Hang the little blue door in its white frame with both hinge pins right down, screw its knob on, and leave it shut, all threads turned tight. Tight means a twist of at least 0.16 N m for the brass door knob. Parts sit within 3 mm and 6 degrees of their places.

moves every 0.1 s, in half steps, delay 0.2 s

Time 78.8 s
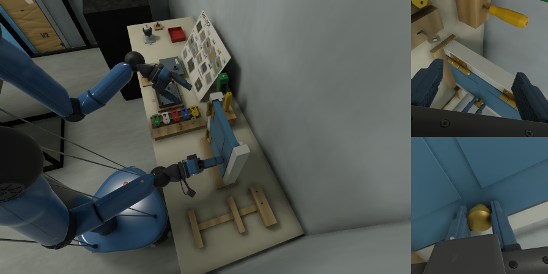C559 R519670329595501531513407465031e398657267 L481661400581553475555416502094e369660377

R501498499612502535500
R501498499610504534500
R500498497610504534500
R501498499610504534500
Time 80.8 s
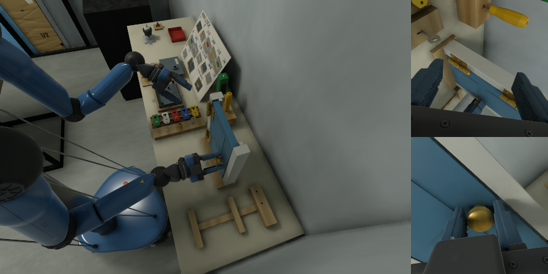C559 R519670329595501530526550417039e398657267 L481661400581553475555416502094e369660377

R500500500388500465500
R500500500388498465500
R500500500390498466500
R500498500391500465500
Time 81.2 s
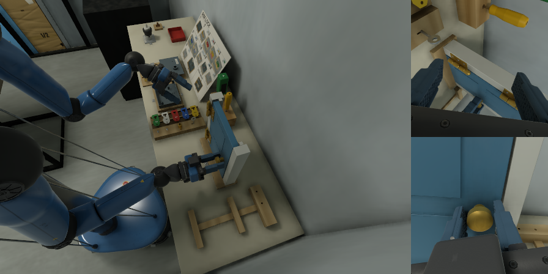C559 R519671329595501530529463411039e398657267 L481661400581553475555416502094e369660377

R500498500391500465500
R500500500388498465500
R500500500388498465500
R499500499390500466500
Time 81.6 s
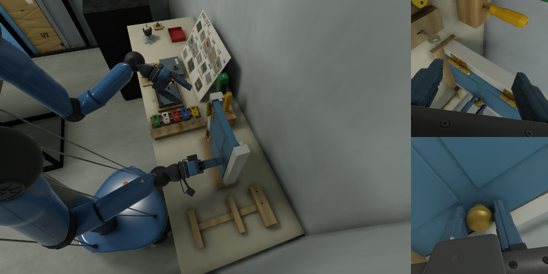C559 R519670329595501530510405472039e398657267 L481661400581553475555416502094e369660377

R499498499390500466500
R500498500390498466500
R500500500388498465500
R500500500390498463500
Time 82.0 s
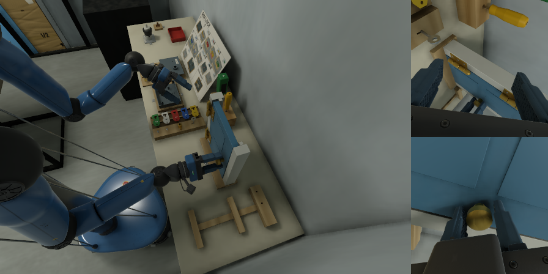C559 R519670329595502530485417554039e398657267 L481661400581553475555416502094e369660377

R500498500391498465500
R500498500390498466500
R500500500388498465500
R500500500388498465500
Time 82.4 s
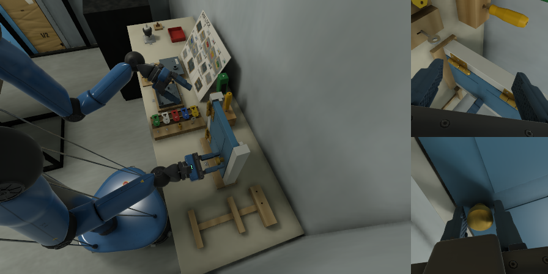C559 R519670329595501530470491595039e398657267 L481661400581553475555416502094e369660377

R500498500390498466500
R500498500391498465500
R500500500390498463500
R500500500397500467461
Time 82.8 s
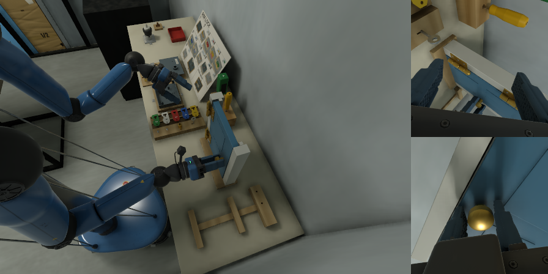C559 R519670329595502530478572565039e398657267 L481661400581553475555416502094e369660377

R500500500437500480500
R500500500479500494500
hold
hold
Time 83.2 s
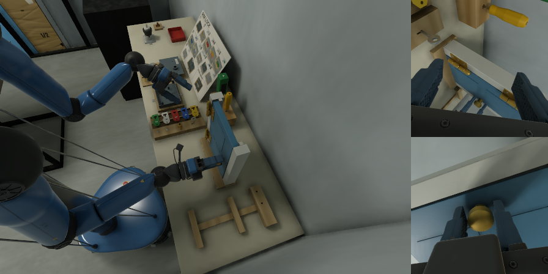C559 R519671329595501530495599512039e398657267 L481661400581553475555416502094e369660377

hold
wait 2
R500498500547500514500
R500498500596500529500
R500498500610502534500
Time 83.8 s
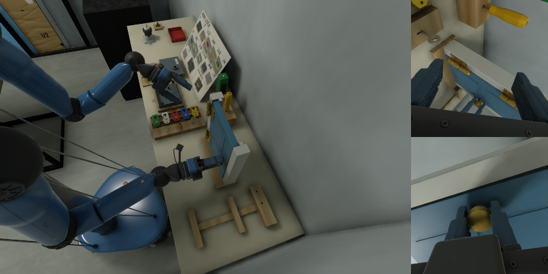C559 R519671329595501530495599511031e398657267 L481661400581553475555416502094e369660377

R500498500610502534500
R500496500610502534500
R501496499610502534500
R501496499610502534500
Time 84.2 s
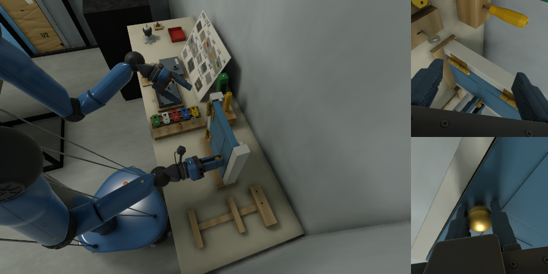C559 R519671329595502530474558577031e398657267 L481661400581553475555416502094e369660377

R501496499612504535500
R501496499610504534500
R501498499610504534500
R501498499612504535500
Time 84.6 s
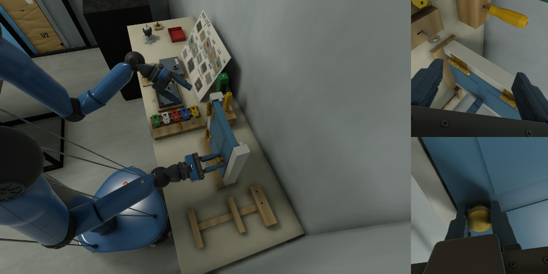C559 R519671329595502531470473592031e398657267 L481661400581553475555416502094e369660377

R501498499610504537500
R500498497610504537500
R500498497610504537500
R501500499612502535500
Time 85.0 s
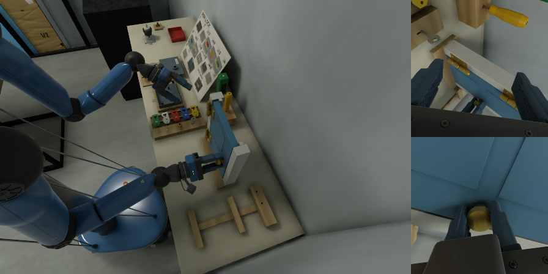C559 R519670329595501531489408538031e398657267 L481661400581553475555416502094e369660377

R500500500610502534500
R499500499610502534500
R499498499612502535500
R501498499612502535500
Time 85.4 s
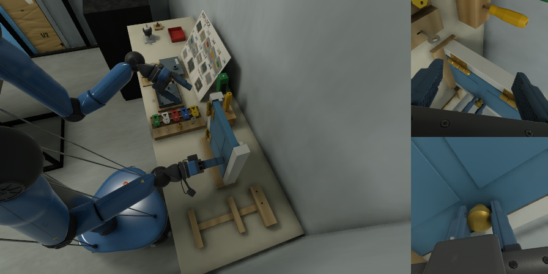C559 R519670329595501531516412455031e398657267 L481661400581553475555416502094e369660377

R501498499610502534500
R501498499610502534500
R501498499610504534500
R501498499609504535500
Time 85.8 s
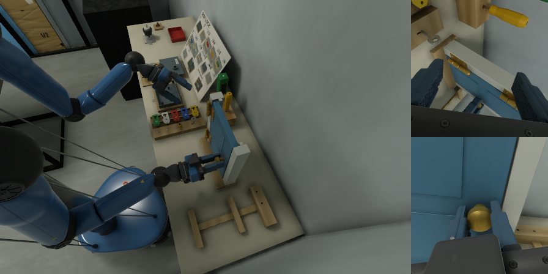C559 R519671329595501531531482407031e398657267 L481661400581553475555416502094e369660377

R501498499612502535500
R501500499612502535500
R501500499603504533510
R500498500563504520508
